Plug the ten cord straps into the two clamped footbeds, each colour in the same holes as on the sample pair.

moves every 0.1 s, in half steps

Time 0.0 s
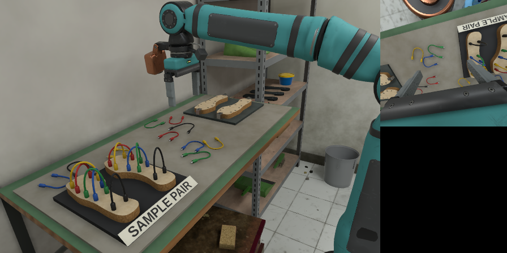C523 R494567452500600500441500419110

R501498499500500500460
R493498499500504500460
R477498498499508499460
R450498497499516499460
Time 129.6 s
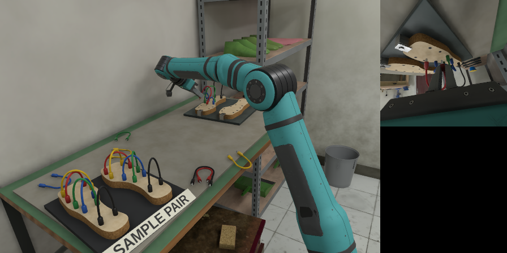C523 R509602574562570536449500586010

hold
hold
hold
hold
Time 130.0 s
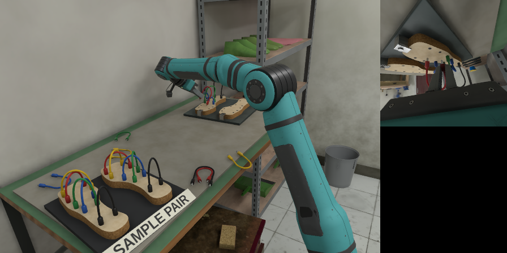C523 R510602574562569536450500586010

hold
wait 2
R500496497
R498496496
hold
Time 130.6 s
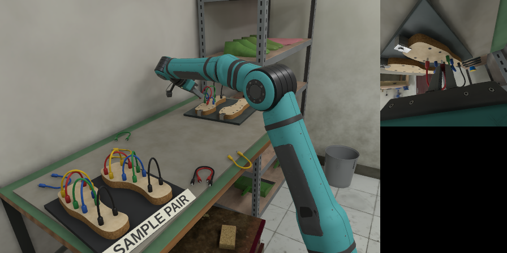C523 R509602574562569536450500586010

hold
hold
R503514497500500500508
R506528497
R507532498
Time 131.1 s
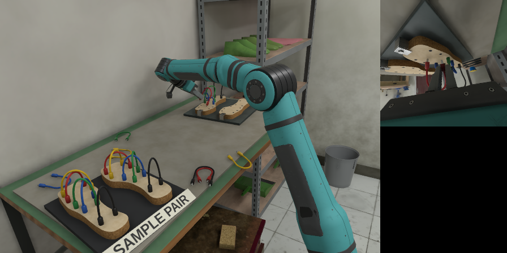C523 R510605574562569536450500586011

R508522500
R507512501
R507508501
hold
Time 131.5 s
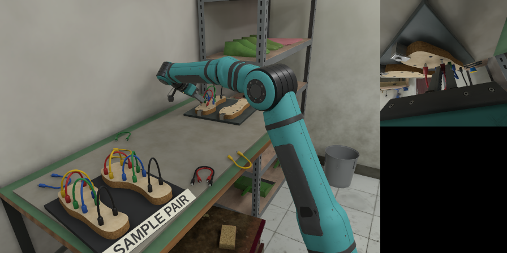C523 R511608574562569536450500586011

R501504499
R497502494
R491502492
R488498489
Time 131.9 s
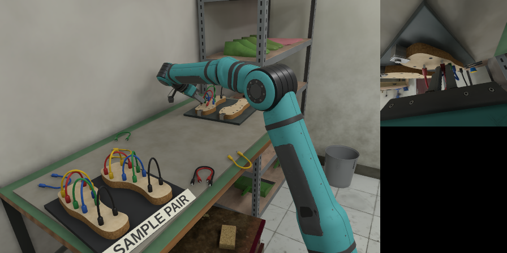C523 R511609574562569536450500586011

R487498490
R487498490499500501508
R491498492
hold
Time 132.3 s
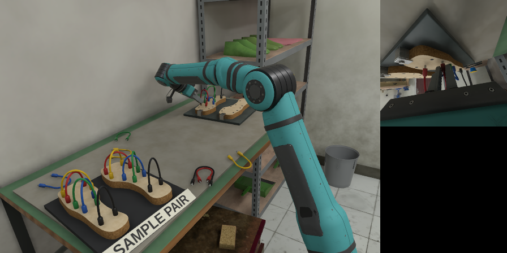C523 R509609573563569536450500586011

R498500496
R501500499
R503502500
hold
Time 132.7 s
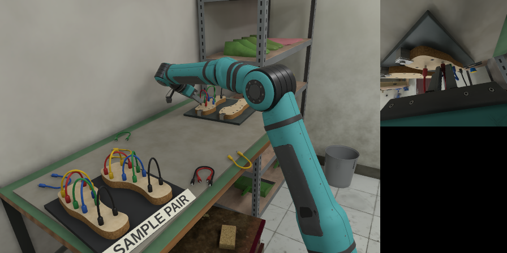C523 R509609573562569536450500586011

hold
hold
R503500500496500507490
R503502500493500513500
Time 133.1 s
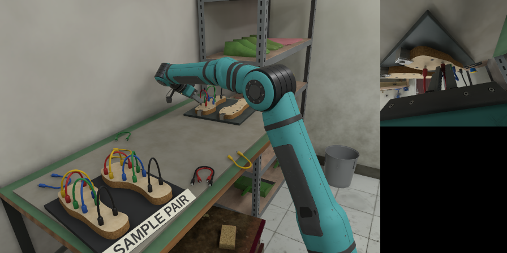C523 R509609573562570536450500586011

R504508501
R506514500496500507500
R506522500
R507528501496500504500
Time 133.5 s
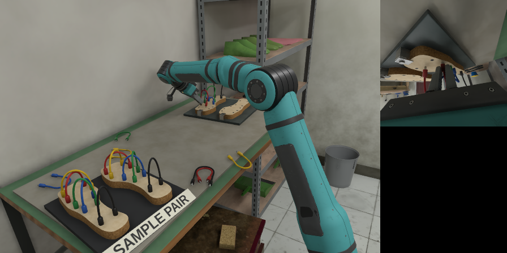C523 R509610573558574534450500586010

R507530501496500504500
R507526501496500504500
hold
R507522501
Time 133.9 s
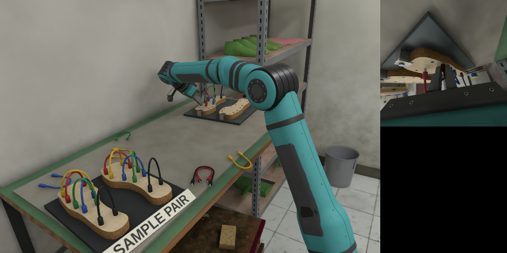C523 R509611573557575534449499586010

R504514501497500500500
R501504499500502497500
R501502499
hold
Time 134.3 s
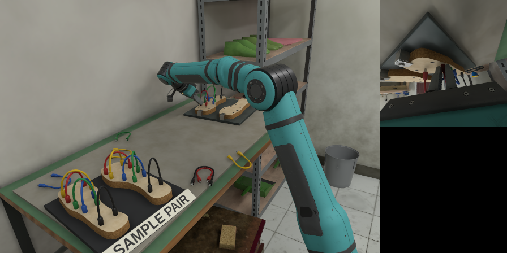C523 R509611573558574533450500587010

hold
R501498499500500500500
R500494497
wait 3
R501494496501500499512
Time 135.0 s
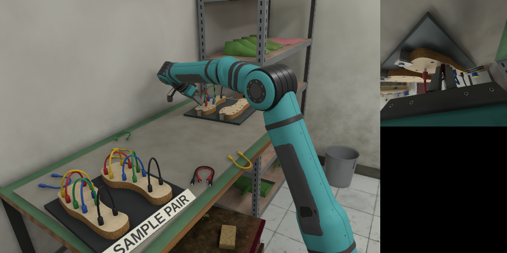C523 R509611573558574533450500587010

hold
hold
hold
R497494497
R493488493
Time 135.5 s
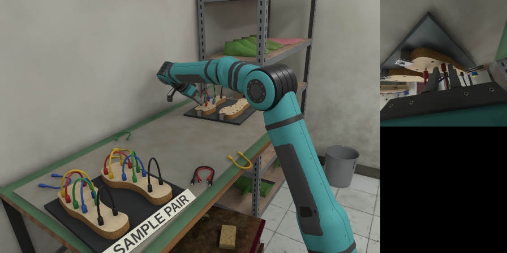C523 R509610573559574534450500587022

R490482485500500506500
R488478472500500508500
R495476462500500517500
R505478455499498524500
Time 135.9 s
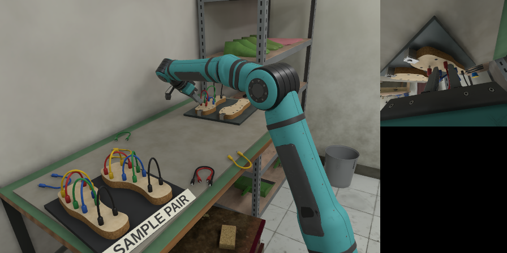C523 R507608570555576534450498587022

R520480456499498530500
R534484461499498533500
R539494474501500528500
R534506488501500523500
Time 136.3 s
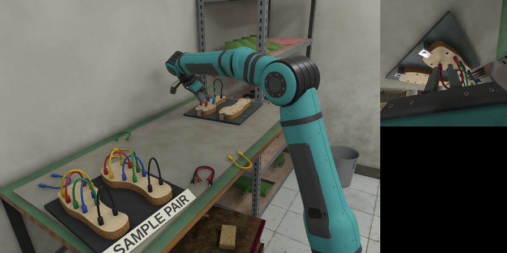C523 R512605563540585534450489586022

R527514498500500514500
R517516502
R511514503
hold
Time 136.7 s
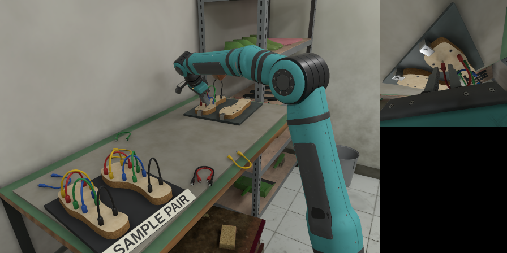C523 R515608563535587534451486586022

R503502500
R501498499
hold
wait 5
R500498497500500500478
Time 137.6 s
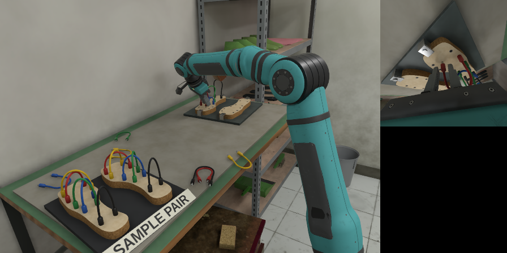C523 R516609564535587534451486586022

hold
hold
hold
R501494496500500497500
R504490493498500493500
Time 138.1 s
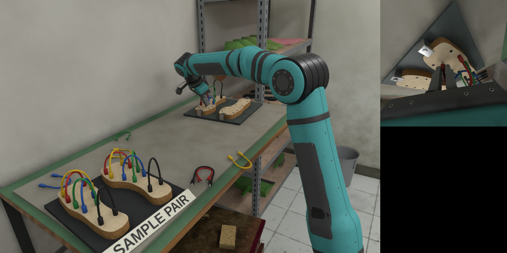C523 R516609564535587534451486586010

R510486484497500486500
R514486474494500475500
R514488471494500472500
R509490479495500476500
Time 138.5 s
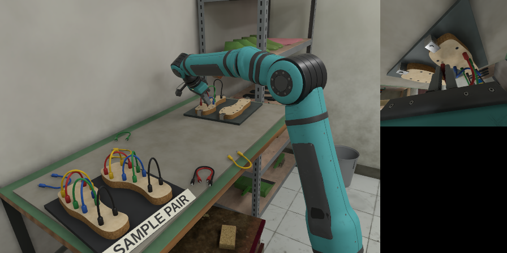C523 R518607561546583531450495586010

R505492486497500486500
R505494491498500493500
hold
hold
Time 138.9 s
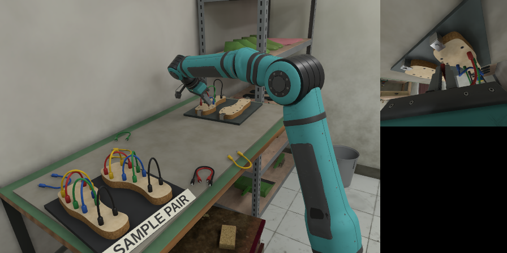C523 R518607559551581530450500586010

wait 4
R500502497
R500506497
R500510497
R500512497
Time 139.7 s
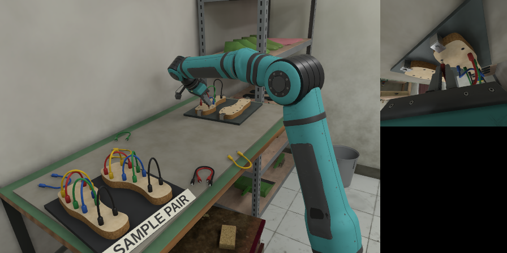C523 R518608559551581530450500586010

R503516497
R504520498499500501500
R506524500
R506530503497502503500
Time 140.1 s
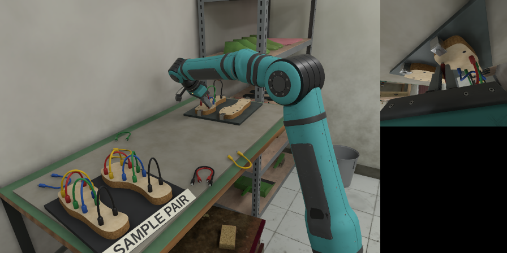C523 R518610559551581530449499586010

R507530501497502503500
R507528501
R507526501497500503500
R507524501
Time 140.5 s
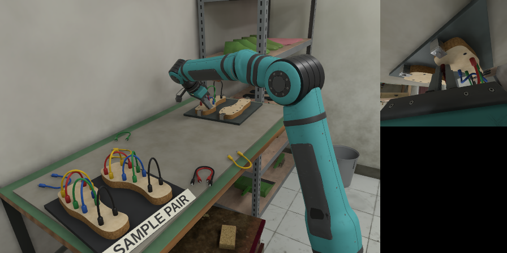C523 R518612559550581530450499586010

R503512500497500500500
R501502499500500497500
R501500499
hold
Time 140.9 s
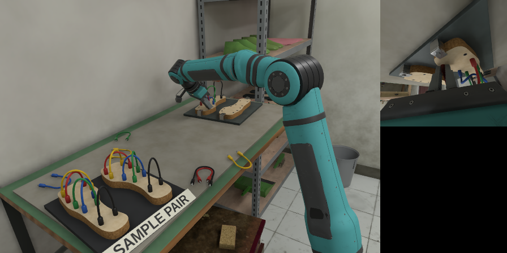C523 R518612559551581530450500586010

hold
R501498499
R500496497
R500494497
hold
hold
R500494497500500500512
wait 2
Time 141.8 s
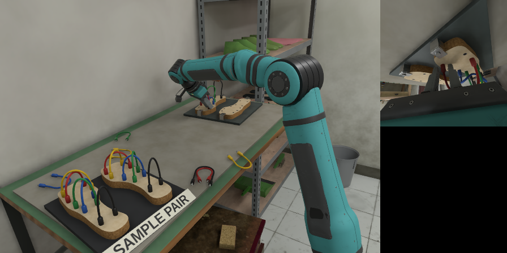C523 R518611559551581530450500586022

hold
R498494496
R494486492
R485474483
R478462471500498503500
